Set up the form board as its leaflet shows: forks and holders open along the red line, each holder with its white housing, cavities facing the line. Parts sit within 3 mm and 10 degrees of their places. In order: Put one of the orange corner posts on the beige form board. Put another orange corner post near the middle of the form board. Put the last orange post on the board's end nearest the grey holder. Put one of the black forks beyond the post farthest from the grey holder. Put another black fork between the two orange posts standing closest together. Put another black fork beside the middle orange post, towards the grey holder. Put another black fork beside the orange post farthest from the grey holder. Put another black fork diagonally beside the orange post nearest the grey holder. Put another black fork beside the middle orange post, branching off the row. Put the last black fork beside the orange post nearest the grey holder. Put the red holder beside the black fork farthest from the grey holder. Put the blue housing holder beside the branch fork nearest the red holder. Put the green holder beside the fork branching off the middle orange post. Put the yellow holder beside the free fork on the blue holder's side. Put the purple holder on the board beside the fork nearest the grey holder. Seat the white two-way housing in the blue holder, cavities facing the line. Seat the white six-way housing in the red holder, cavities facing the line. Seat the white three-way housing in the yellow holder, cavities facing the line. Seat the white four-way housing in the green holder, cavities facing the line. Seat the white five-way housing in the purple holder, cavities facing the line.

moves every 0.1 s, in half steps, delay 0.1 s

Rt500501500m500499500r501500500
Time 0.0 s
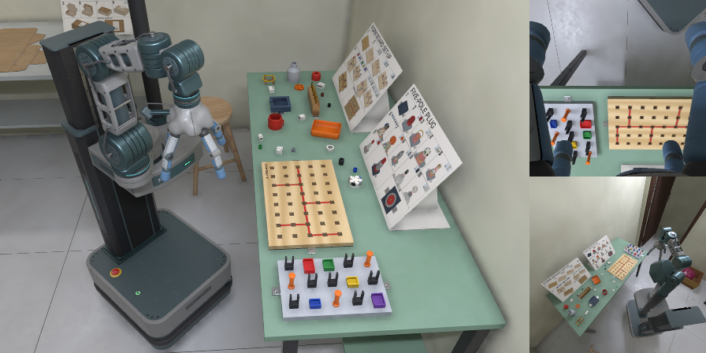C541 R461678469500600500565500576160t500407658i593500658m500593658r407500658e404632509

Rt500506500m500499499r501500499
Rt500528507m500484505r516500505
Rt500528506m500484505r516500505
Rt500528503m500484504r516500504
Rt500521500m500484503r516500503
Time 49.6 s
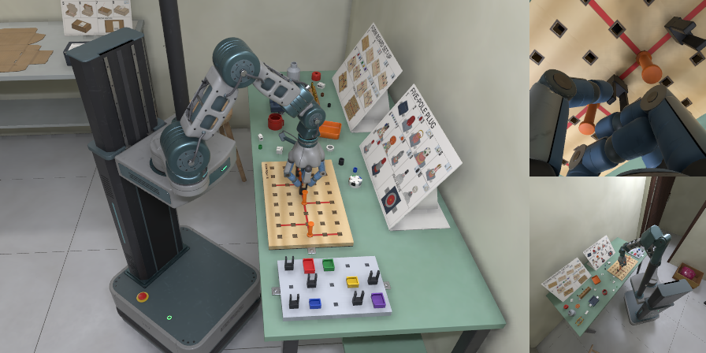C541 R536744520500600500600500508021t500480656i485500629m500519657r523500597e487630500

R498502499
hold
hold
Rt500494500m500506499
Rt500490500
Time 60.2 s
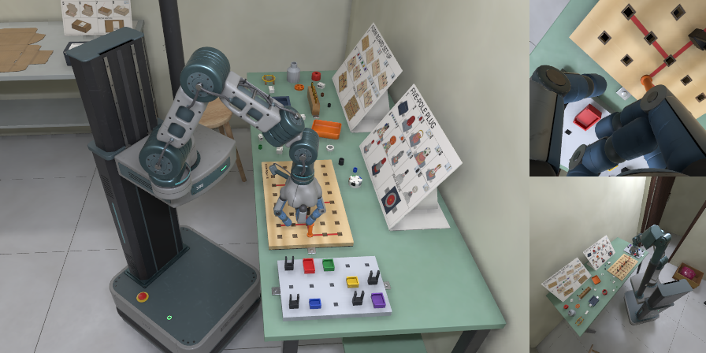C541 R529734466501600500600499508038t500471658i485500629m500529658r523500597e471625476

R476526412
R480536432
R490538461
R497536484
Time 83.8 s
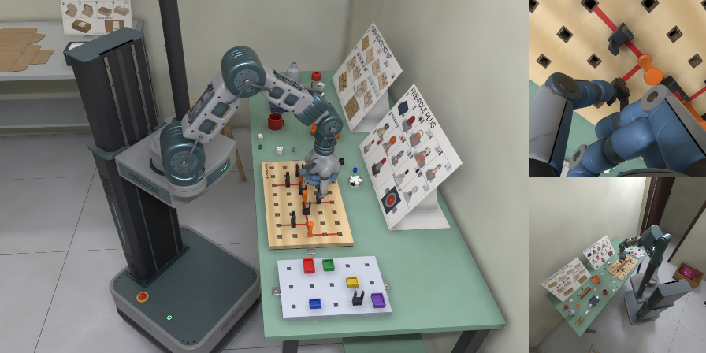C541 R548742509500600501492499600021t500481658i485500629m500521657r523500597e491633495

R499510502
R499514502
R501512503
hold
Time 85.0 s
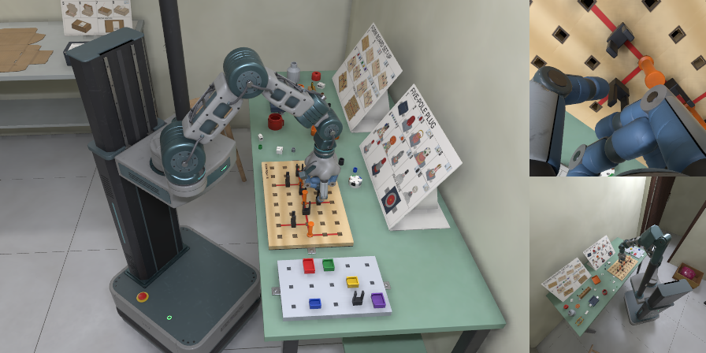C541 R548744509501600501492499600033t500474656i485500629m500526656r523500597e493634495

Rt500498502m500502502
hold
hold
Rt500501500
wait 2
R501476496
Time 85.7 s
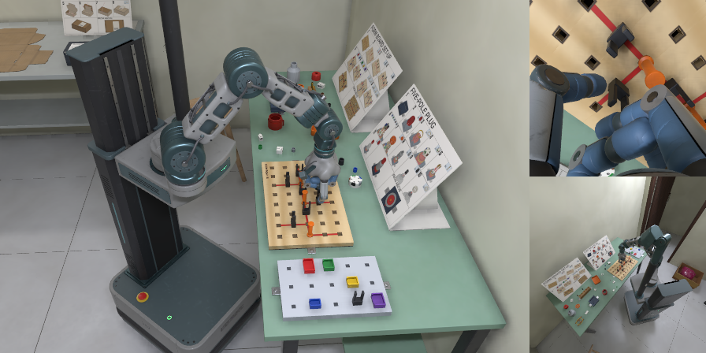C541 R548744509501600501492499600038t500471657i485500629m500528658r523500597e493634495

R502452488500504500500
R507442460500520500500
R514448427499538502500
R521462399499550502500
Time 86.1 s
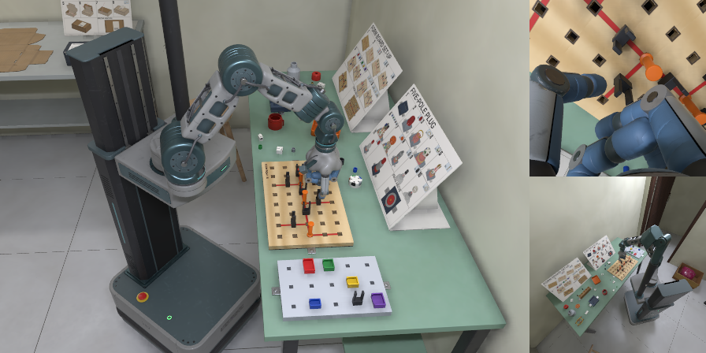C541 R548736506501600501498499600038t500471657i485500629m500528658r523500597e489631493

R524478388500556500500
R524490384500558500500
R524496382500558500500e512520451
R524498382498558499500e518528451
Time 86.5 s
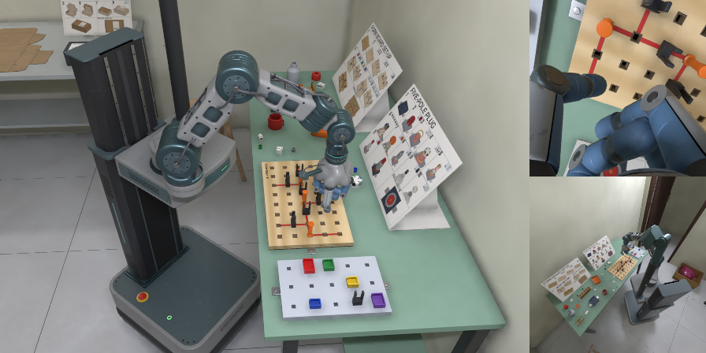C541 R553731483501600501537499593038t500471657i485500629m500528658r523500597e489631484

R522500381498558499500
R524500382500558500500
R524502382500558500500
R524504382498558499500
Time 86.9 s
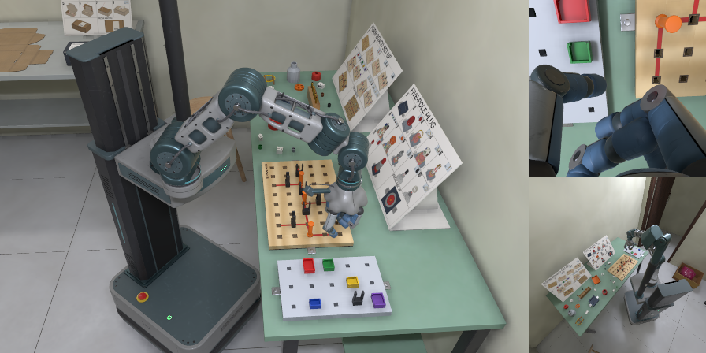C541 R558730457500600501573499569038t500471657i485500629m500528658r523500597e493637473

R524506384498558499500
R523514385498558499500
R523524392498554499500
R518538413498544499500
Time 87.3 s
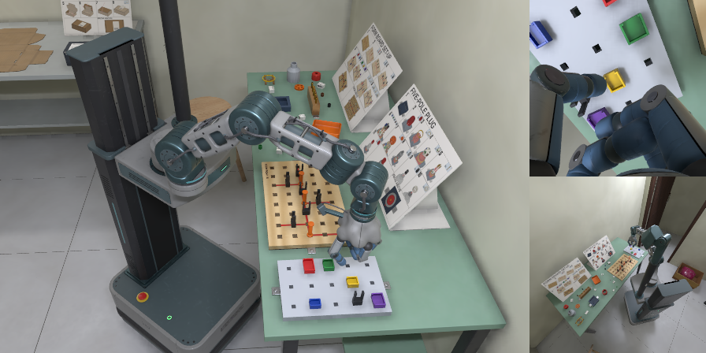C541 R563732432500600500595500532038t500471657i485500629m500528658r523500597e501646462

R514548437499532497500
R509548467499516497500
R504540487
R503524499
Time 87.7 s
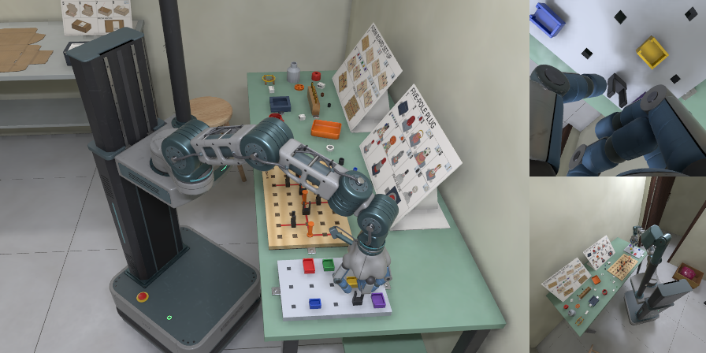C541 R566741418500600501600500507038t500471657i485500629m500528658r523500597e507657455

hold
hold
R499500502
hold
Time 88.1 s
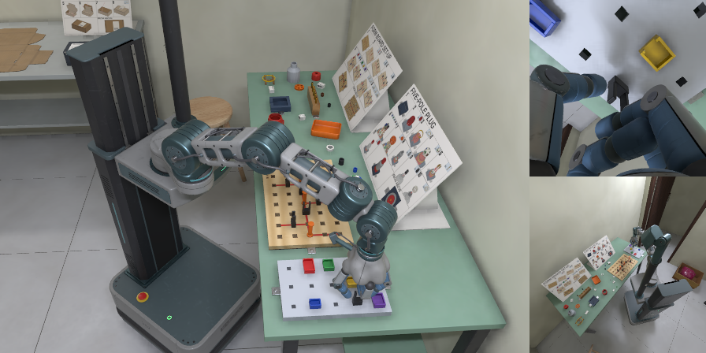C541 R566744417501600500600499508038t500471657i485500629m500528658r523500597e507658455

Rt500509500m500493500
hold
Rm500493500
Rt500502500
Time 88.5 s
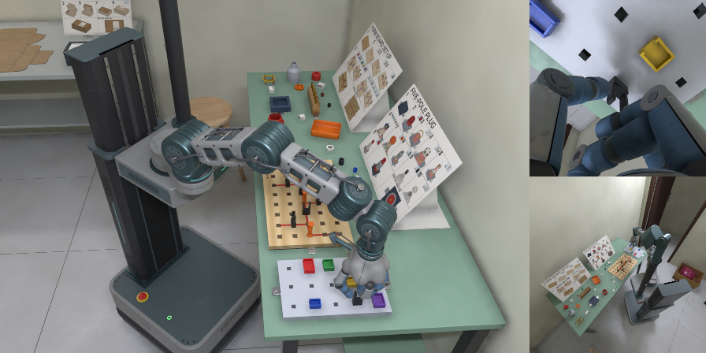C541 R566744418501600500600499508027t500478657i485500629m500524658r523500597e507658455

hold
Rm500498499
Rt500501500m500497499
Rm500496499
Rt500502500m500495499
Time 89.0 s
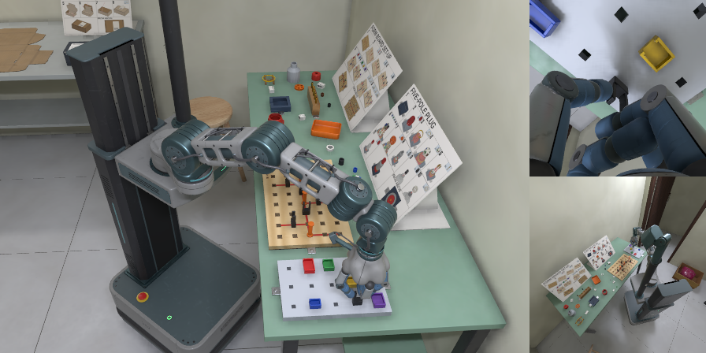C541 R566744418501600500600499508022t500479658i485500629m500521658r523500597e507658455

hold
Rt500503499
Rt500503498m500497498
Rt500503497m500497497
R500496500
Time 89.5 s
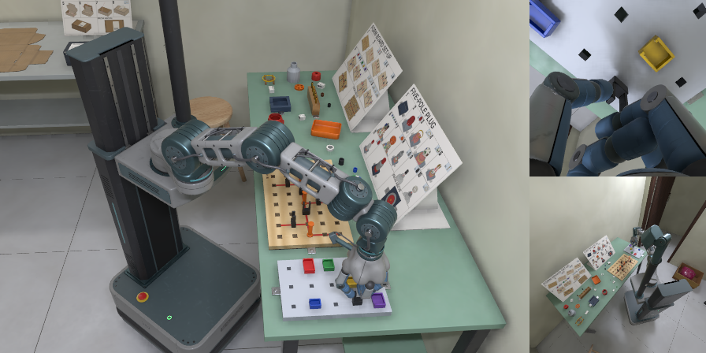C541 R566744418501600500600499508021t500480658i485500629m500520658r523500597e507658455

R499474502
R497452509500496500500
R489440541500470500500
R480442573500440500500
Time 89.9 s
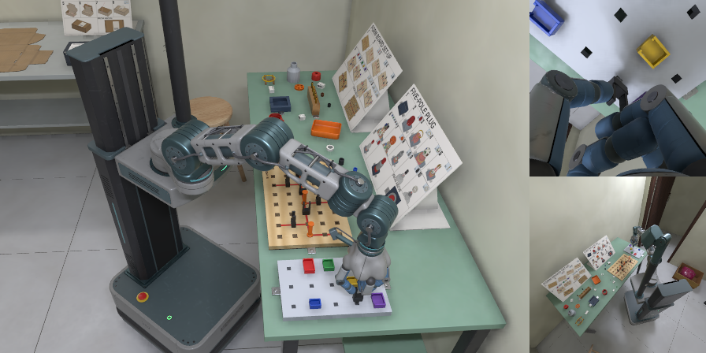C541 R566739418501600500600499509021t500480656i485500629m500520657r523500597e506655456

R473456601500418500500e451436545
R468474616499408502500e450446551
R466490623499404502500
R465498625501402503500
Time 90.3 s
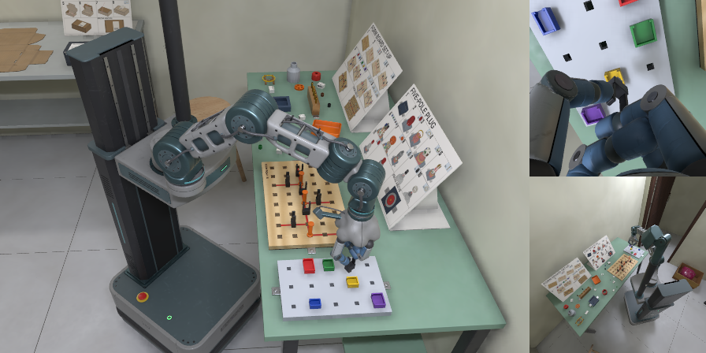C541 R561730438501600499581500559021t500480656i485500629m500520657r523500597e497642465

R466506623501402503500
R467512618502406501500
R472524604502420501500
R477534583501436503500
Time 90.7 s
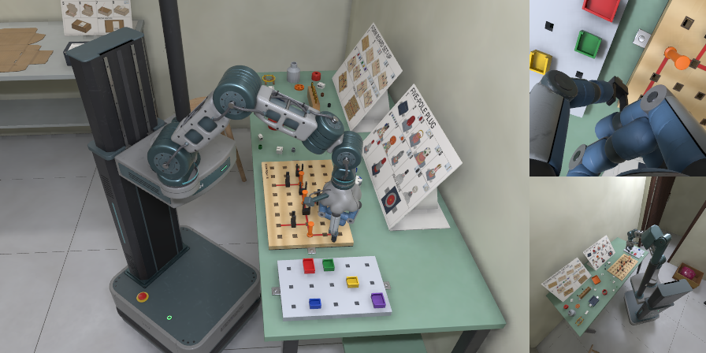C541 R553731464501600499522500597021t500480656i485500629m500520657r523500597e489634476

R486540550501464503500
R495540522502486501500
R498526506
hold
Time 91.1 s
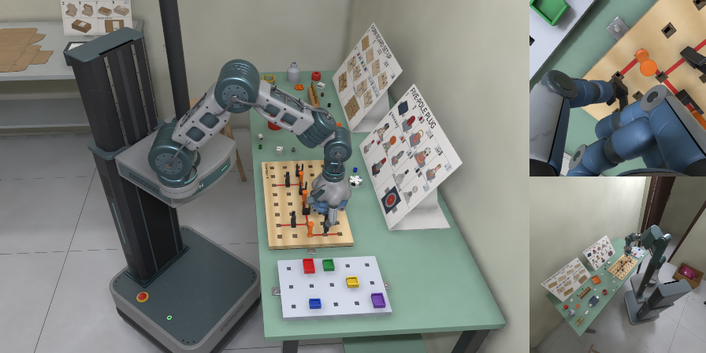C541 R550739476500600500491500600021t500480656i485500629m500520657r523500597e489635480

hold
hold
hold
hold
hold
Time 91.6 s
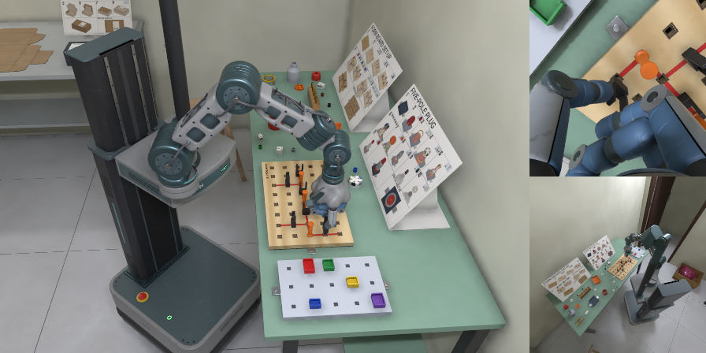C541 R550740476500600501491500600021t500480656i485500629m500520657r523500597e490635480

R503500499
R503504499
R500508500
R500510500
R500508500
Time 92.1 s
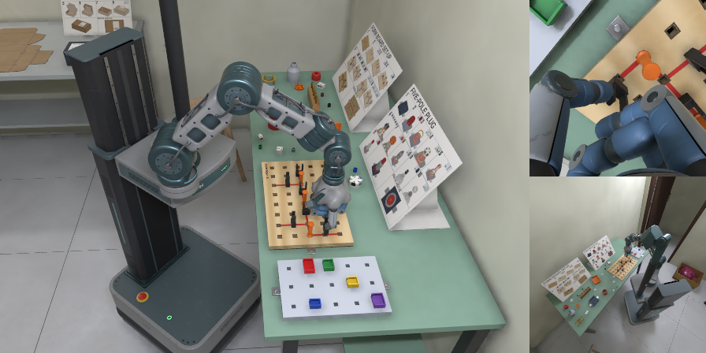C541 R550741476500600501491499600021t500480656i485500629m500520657r523500597e490635480

R500506500
hold
hold
hold
R500504500
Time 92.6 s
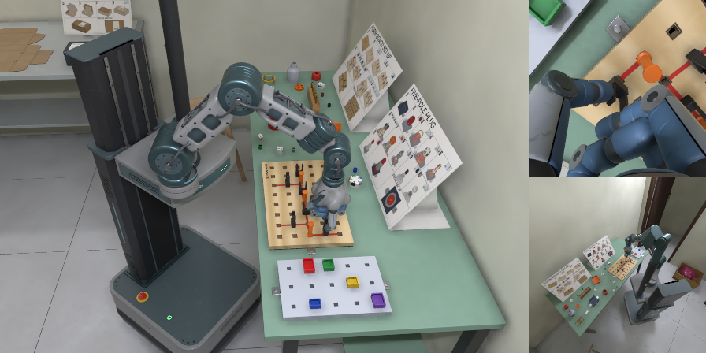C541 R550742476500600501491499600021t500480656i485500629m500520657r523500597e491636480

R500510500
R500512500
R501510498
R500506500
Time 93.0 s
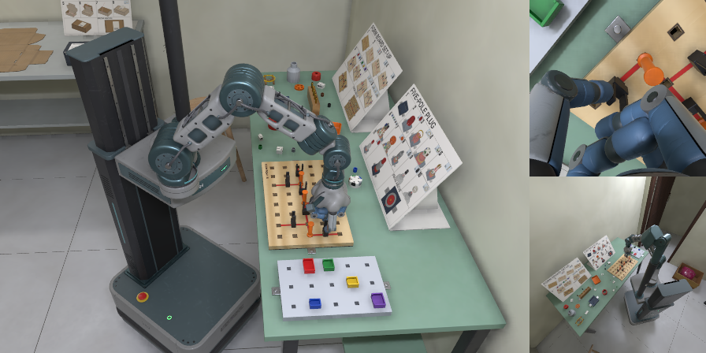C541 R550744476500600501492499600021t500480656i485500629m500520657r523500597e492636480

R500504500
hold
hold
Rt500489500m500506499
